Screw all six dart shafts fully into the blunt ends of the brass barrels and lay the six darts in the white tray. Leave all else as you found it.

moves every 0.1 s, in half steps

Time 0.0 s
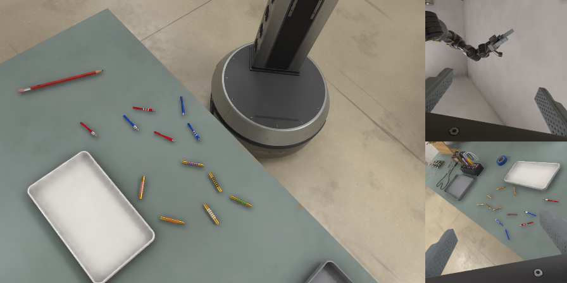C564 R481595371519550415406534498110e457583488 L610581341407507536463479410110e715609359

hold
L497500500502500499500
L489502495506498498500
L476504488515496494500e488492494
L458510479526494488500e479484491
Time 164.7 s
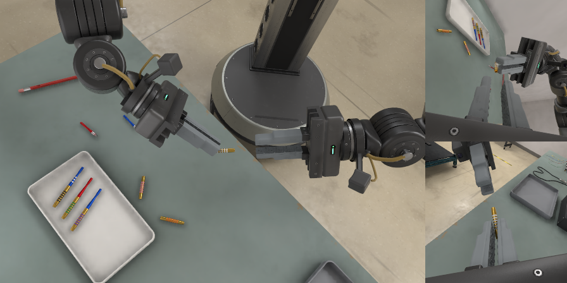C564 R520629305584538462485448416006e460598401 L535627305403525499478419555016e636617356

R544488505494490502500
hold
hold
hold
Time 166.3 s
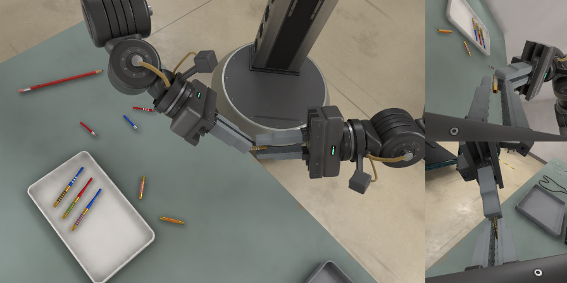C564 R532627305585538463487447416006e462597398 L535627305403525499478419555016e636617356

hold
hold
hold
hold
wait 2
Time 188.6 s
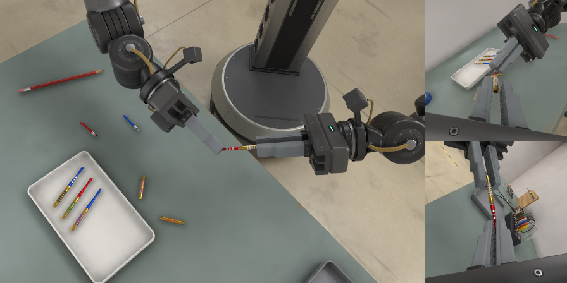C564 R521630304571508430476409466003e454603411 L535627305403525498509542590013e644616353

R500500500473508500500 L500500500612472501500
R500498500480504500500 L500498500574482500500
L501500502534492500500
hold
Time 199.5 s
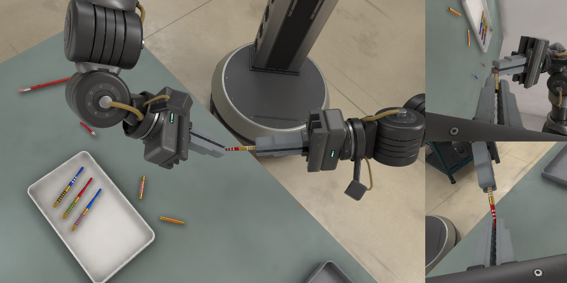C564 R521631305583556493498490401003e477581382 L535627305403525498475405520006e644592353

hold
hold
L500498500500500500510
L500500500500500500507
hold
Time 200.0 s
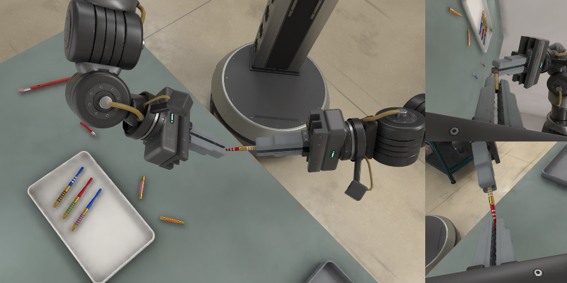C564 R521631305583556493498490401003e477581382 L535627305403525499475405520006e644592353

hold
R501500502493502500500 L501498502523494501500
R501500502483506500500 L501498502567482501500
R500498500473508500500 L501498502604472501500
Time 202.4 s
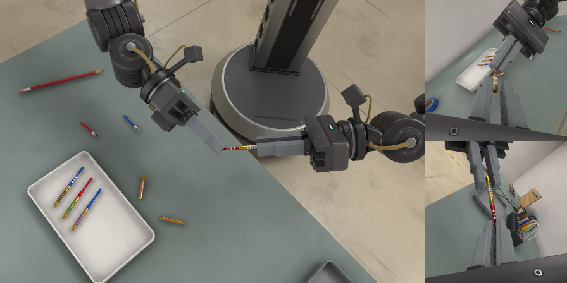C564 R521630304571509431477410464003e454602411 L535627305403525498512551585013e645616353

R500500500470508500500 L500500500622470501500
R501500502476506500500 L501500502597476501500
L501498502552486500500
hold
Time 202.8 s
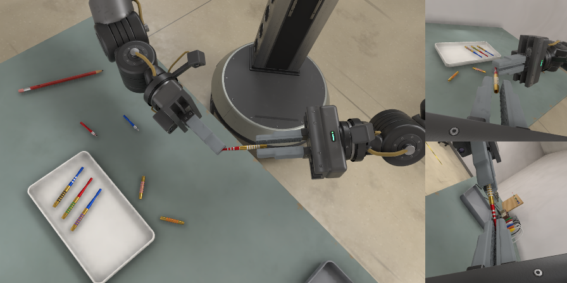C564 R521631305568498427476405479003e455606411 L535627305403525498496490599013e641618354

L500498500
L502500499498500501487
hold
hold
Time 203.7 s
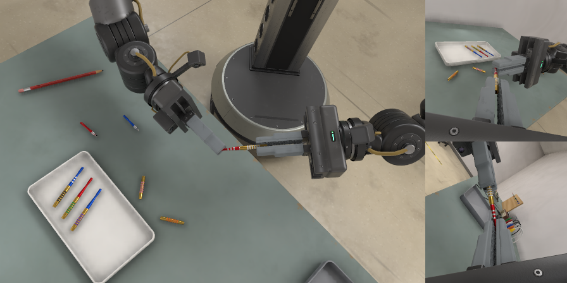C564 R521631304569499427475405478003e455606411 L535627305403525498497494600006e641617354

R500498500524494500500 L500498500397526498500
R501500502530492500500 L501500502380530498500
R503500500530492500500 L501500502380532498500
R503500500532492499500 L501500502380532498500
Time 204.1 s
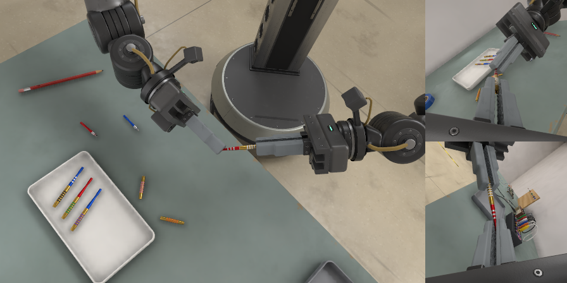C564 R521631305572512432477411461003e454602411 L535627305403525498515562577006e645615353

R502500499530492500500 L500500500380530498500
R500498500530492500500 L500498500380530498500
R503498500530494500500 L500500500377532498500
R503500500530494500500e510470483 L500500500377532498500
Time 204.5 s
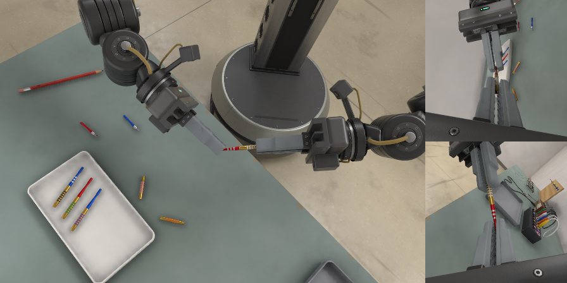C564 R521631304575525440480421442003e455597409 L535627305403525498525597504006e649611351

R503500500530492500500 L501500502380530498500
R502498499530492500500 L500500500380530498500
R502500499530492500500 L500500500380532498500
R501500502529494499500 L500500500380532498500
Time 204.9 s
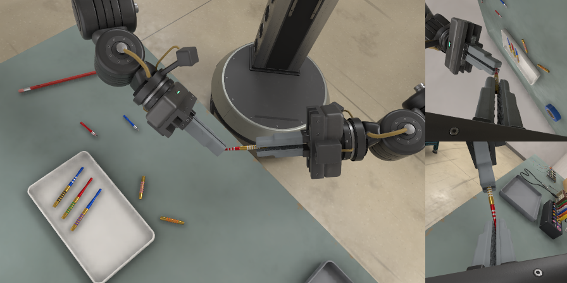C564 R521631304578537450484434426003e458592405 L535627305403525498519567428006e651606350

R501500502529492499500 L500500503380532498500
R501500502530492500500 L501500502380532498500
R502498499530492500500 L500498500380532498500
R502500499530494500500 L502500499380532498500
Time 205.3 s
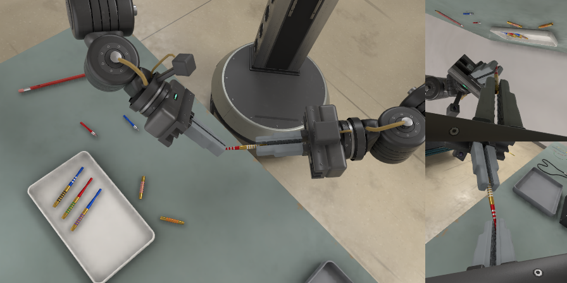C564 R521631305580545461488449415003e462588399 L535627306403525498503503400006e651601350

R502500499529494499500 L500500500380532498500
R500500500530492500500 L500500500378532499500
R500500500530492500500 L500500500378532499500
R502500499530492500500 L500500500380532498500
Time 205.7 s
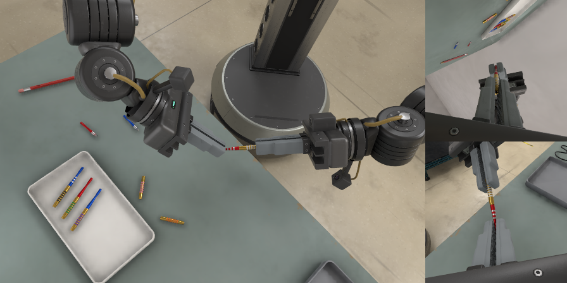C564 R521631305582552477493469405003e468584392 L535627305403525498482424437006e649596351

R503500500530494500500 L501500502379532497500
R501500502530492500500 L501498502377532498500e471476508
R501498502524494500500 L501498502403526499500
L500498500448514500500
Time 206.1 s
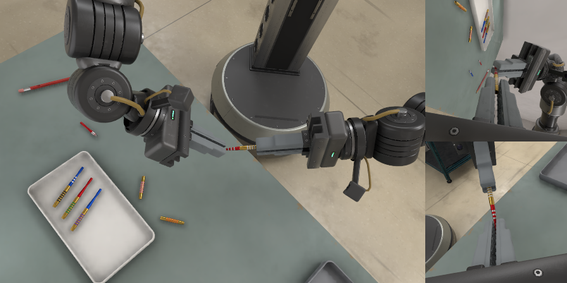C564 R521631305582556490498486401003e476581384 L535627305403525498475403506006e644592353

L500500500486504501500
hold
hold
L500498500500500500510
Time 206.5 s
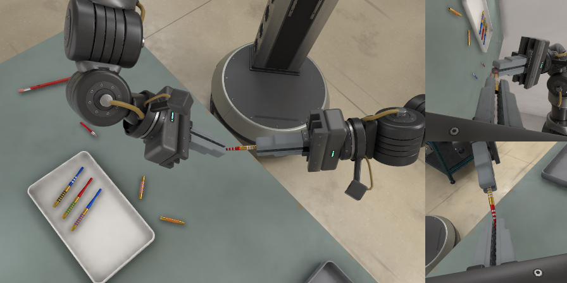C564 R521631305583556492498489401003e477581383 L535627305403525498475405520006e644592353

hold
hold
hold
hold
hold
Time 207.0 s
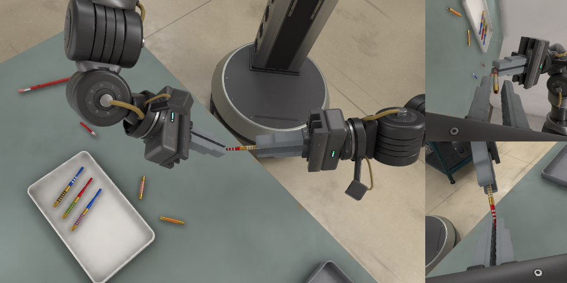C564 R521631305583556492498489401003e477581383 L535627305403525498475405520016e644592353

R497502500
R477506499501504502500
R453512497503512500500
R434514491507534503500
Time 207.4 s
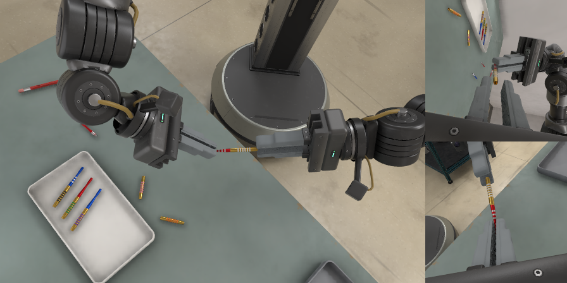C564 R516632304582556489493490401003e476582384 L535627305403525498475405520016e644592353

R429518487511554502500
R433514482512568503500
R438512479512572503500 L501500502506498501500
R442508475512574503500 L501500502540490501500
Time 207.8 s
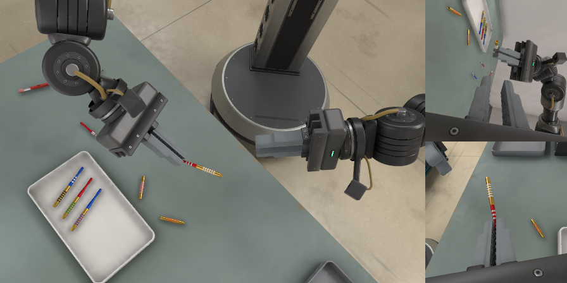C564 R503635300569560460451498413003e466585395 L535627305403525498475405517016e644592353

R444508474514574502500 L502500499577480501500
R445508476514574502500 L500500500602474500500
R445508476515574504500 L501500502607472501500
R447506474514574505500e497488510 L501500502607472501500
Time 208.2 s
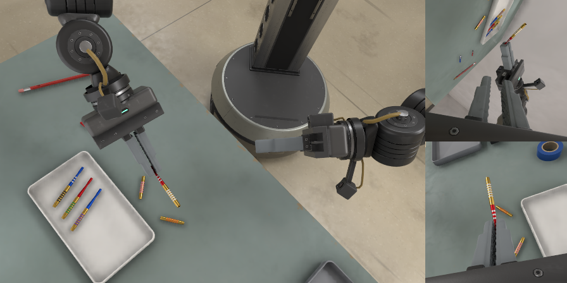C564 R492637296542566438415504447003e460587403 L534627306403525498479415451016e647594351

R448504473514572505500e506482495 L502500499606472502500
R447506474514574505500e516478481 L502500499607472501500
R444510474514574505500 L502498499606472502500
R445514476514572505500 L500500500604472501500
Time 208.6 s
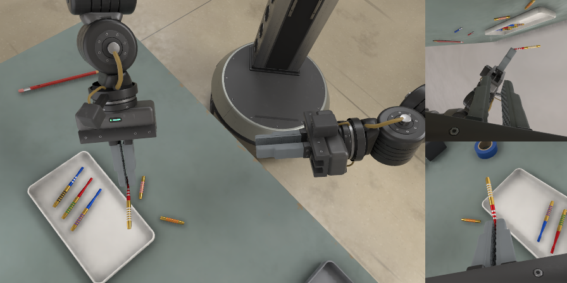C564 R482638291508573432400504493003e463584400 L535627305403525498494469405016e650598350

R445520476514574505500 L502500499607472501500
R448534479515574504500 L501500502607474501500
R454546484514570505500 L500500500607472501500
R471556491510550503500 L500500500604472501500
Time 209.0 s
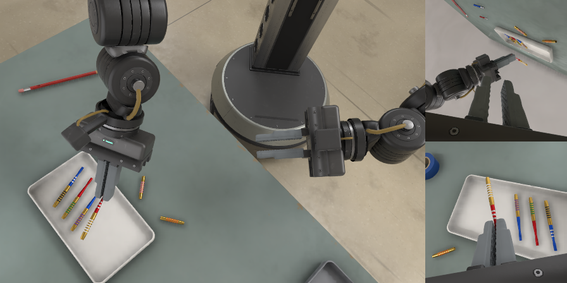C564 R472645287476578442408501539003e472582388 L535627305403525498512539409016e651603350

R486556498507530503500 L500500500599474500500
R494540502 L501498502567484501500
L500498503530492500500
hold
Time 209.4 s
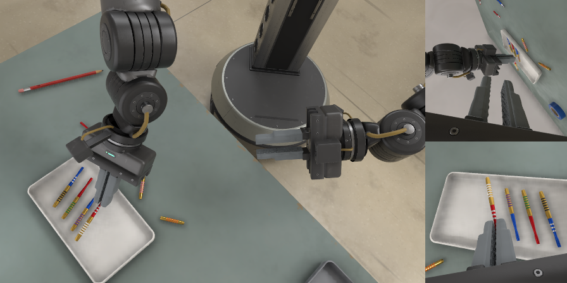C564 R471652287471579446412500547003e476585383 L535627305403525498519571432016e651607350

hold
hold
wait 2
L500500497
hold
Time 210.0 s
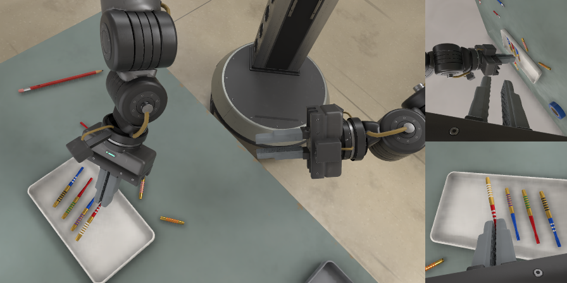C564 R471652287471579446412500547003e476585383 L535627305403525498520571432016e651607350

hold
hold
R500510500
R501518502
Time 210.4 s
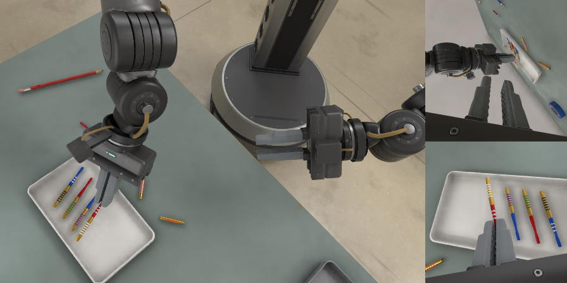C564 R471653287471579446412500547003e476585383 L535627305403525498520570432016e651607350

R500526500
R502526499
R500522500
R503516500
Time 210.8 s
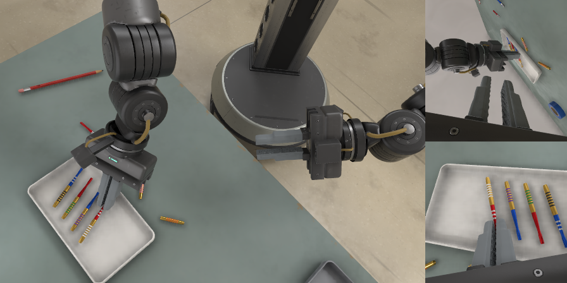C564 R471657287471579446412500547003e476588382 L535627305403525498520570432016e651607350

R500510500
R500506500498502501513
hold
R500500500500500500500
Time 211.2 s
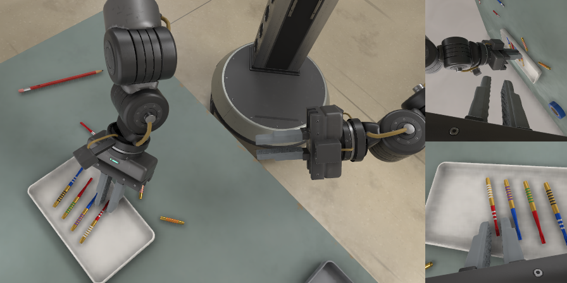C564 R471659287470579446412499547016e476589382 L535627305403525498520570432016e651607350

hold
hold
hold
R503470500498498501500e499480506 L500500500540490501500
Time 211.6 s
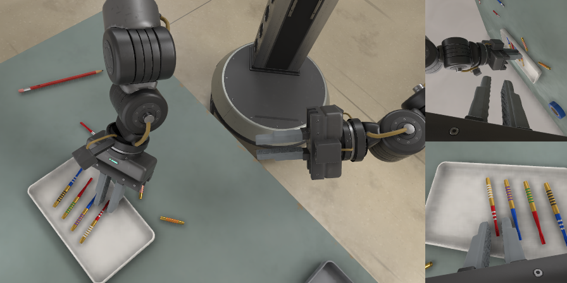C564 R471658287471579446412500547016e476589382 L535627305403525498520571433016e651607350

R506442505497492500500e490466517 L500500500580480501500
R524424527491478501500e462462553 L500500503604474501500
R544436557488462504500 L501498502607472501500
R563476580484450505500 L500498503606472500500
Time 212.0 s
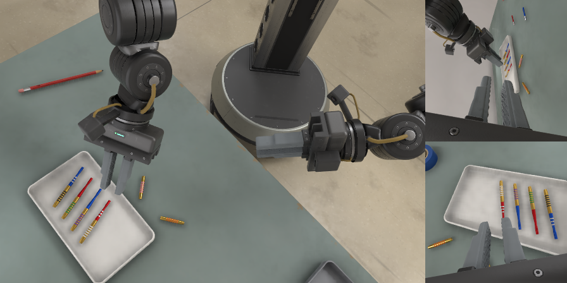C564 R477646293479575437405500531016e469583391 L535627305403525498525597496016e649610351

R568518587485448503500 L498498501606472500500
R559546564490460503500 L500500500607472501500
R540546531494474502500 L500502500600474502500
R523532508 L503502498567484501500
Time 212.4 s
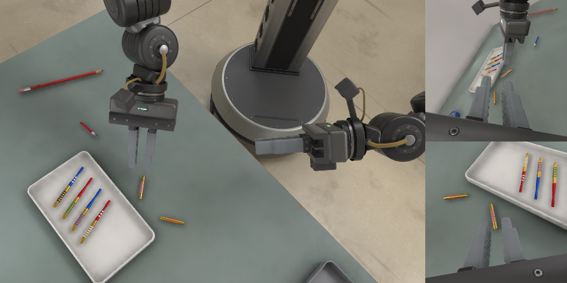C564 R486653304494570429400499508016e459589405 L535627305403525498519576562016e646614352

L502500499530494500500
hold
L500498503
R500500500
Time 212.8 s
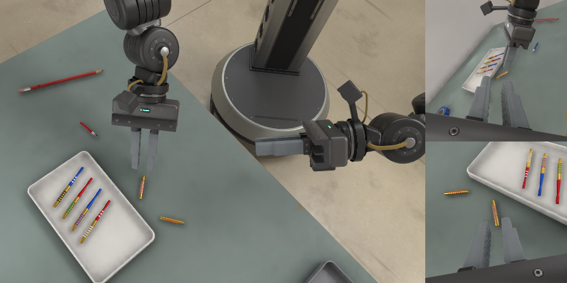C564 R487654304495570429400500507016e458590405 L535627305403525499518572567016e645614352

R501506494
R501514484
R500520480
R499522478499500498500
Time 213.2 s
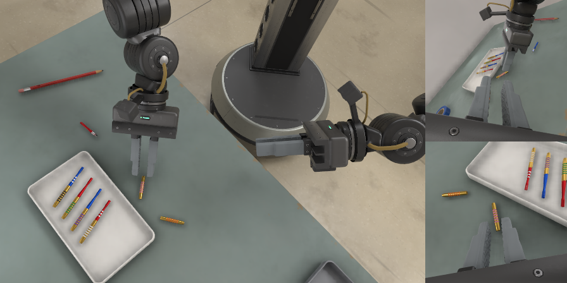C564 R487656301495570429400500507016e459591403 L535627305403525499518572567016e645614352

R499518481
R499514486
R500508490
hold
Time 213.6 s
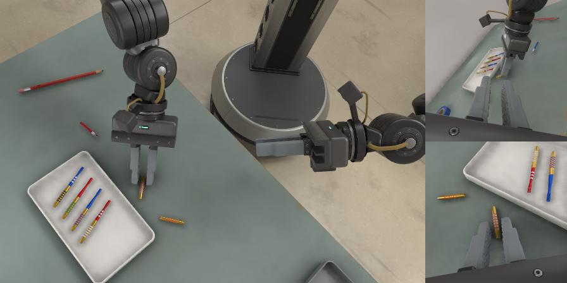C564 R487659298495570429400500507016e460593401 L535627305403525499518572567016e645614352

R499502498498500501484
R500500500
hold
hold
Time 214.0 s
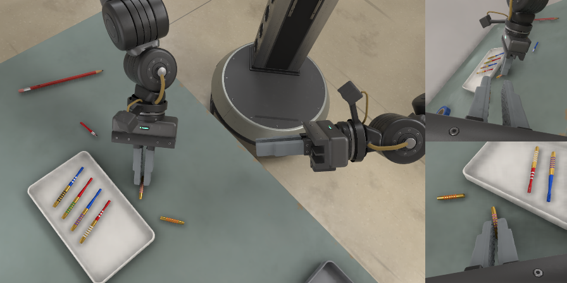C564 R487659298495569428400500507006e460593401 L535627305403525499518572567016e645614352

hold
hold
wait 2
R500472500498494501500e497484507 L500498500527492500500
R502444499497486502500 L500498500556484502500
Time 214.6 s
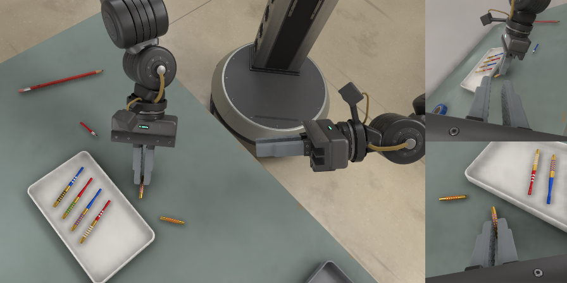C564 R487657298496569428400500505006e460592401 L535627305403525498516565574016e645615352

R509424499486466505500 L501498502573480502500
R518422501477446509500 L501500502576480502500
R527428503471434511500 L500500500577482501500
R535436504469428512500 L498500501577482501500
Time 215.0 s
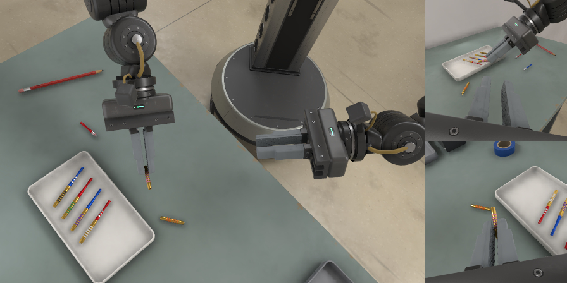C564 R490642298519559421405492471006e456591410 L535627305403525499504520598016e643617354

R545448507468426514500 L500500500574482500500
R550458511468426514500 L502502499574480500500
R558470515469428512500e500502500 L500500500574480500500
R559476517469428512500 L500500500576480499500
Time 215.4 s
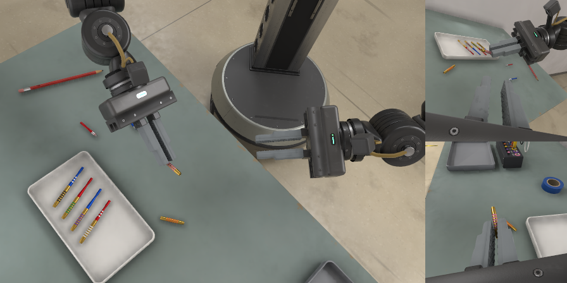C564 R500635301552546428430474433006e454593414 L535627305403525498490470595016e640618355

R565480517469428512500 L500498500574482500500
R567482518469428512500 L501498502576482502500
R572482517469428512500 L501500502576480502500
R575480518472432513500 L502500499570482501500
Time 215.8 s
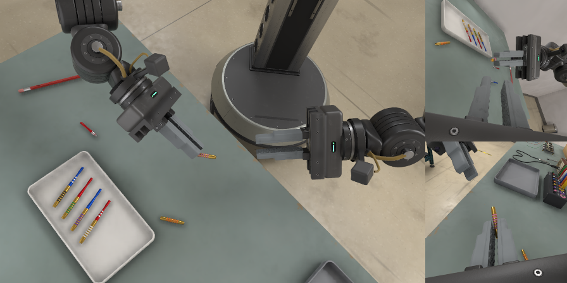C564 R511632304575539447465456417006e457593407 L535627305403525499481432571016e637618356

R575480512480450510500 L500500500547488500500
R566482509489472505500
R542490504496488501500 L501500502
hold
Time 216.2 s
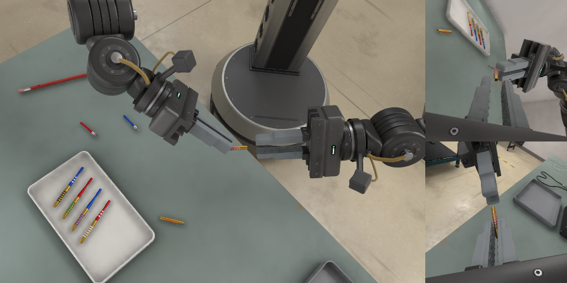C564 R524629306585538463488446416006e461590400 L535627305403525499478419555016e636617356

hold
hold
R510496500
R520492500
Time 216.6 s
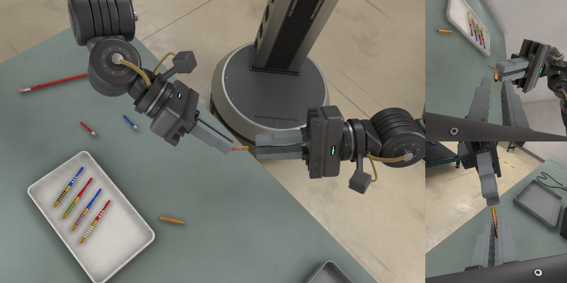C564 R525628305585538463488447416006e461590400 L535627305403525499478419555016e636617356

R528492502
R528492502
R526492501
R520492500502502499500
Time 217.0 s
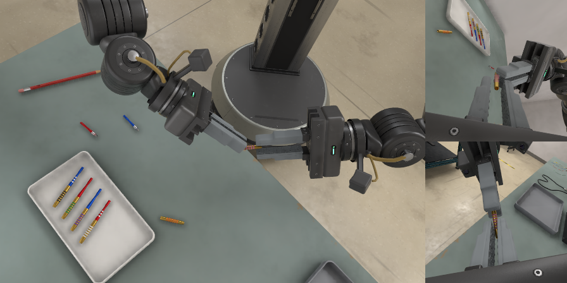C564 R530627306585538463487447416006e462590399 L535627305403525499478419555016e636617356

R516496501
R510498500
hold
hold
L500500500500500500484
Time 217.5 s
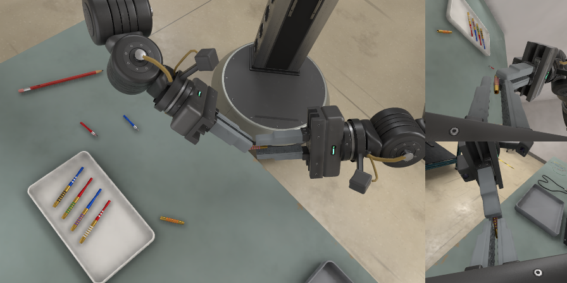C564 R532627306585538463487447416006e462590399 L535627305403525499478419555016e636617356

hold
hold
hold
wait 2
R500500500500500500510
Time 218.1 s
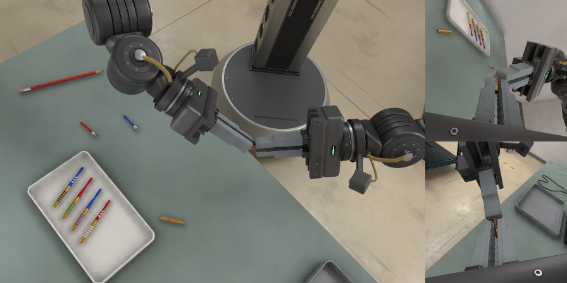C564 R532627306585538463487447416006e462590399 L535627305403525499478419555006e636617356

hold
hold
hold
R486502501
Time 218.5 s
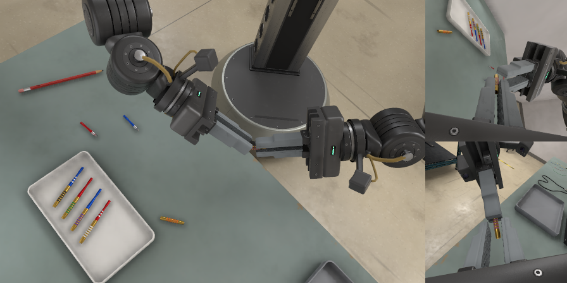C564 R532627305585538463487447416016e462590398 L535627305403525499478419555006e636617356

R458510501502502499500
R424520508510510500500
R396530524518522501500
R380532543530532503500 L501498502510496500500
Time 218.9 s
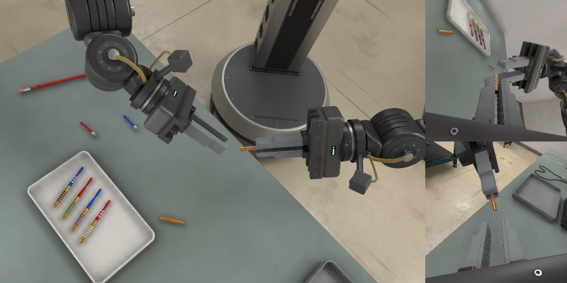C564 R519630307582540459481452414016e459591404 L535627305403525499478419555006e636617356

R377532559537540503500e460492588 L501498502530492500500
R385530569542544504500 L501498502547488500500
R391532574542546504500 L500498500553486501500
R392532579544546505500 L500500503543490501500
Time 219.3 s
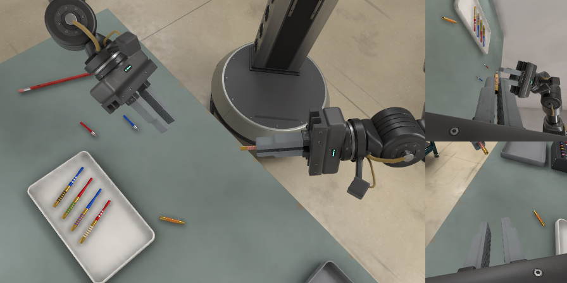C564 R496636319568554450457474414016e452590421 L535627305403525498475408531006e635618356

R391536584544544505500 L500500500523494501500
R395542584541542505500 L500498500
R400554580537538503500
R428562555530530503500 L500500500500500500500
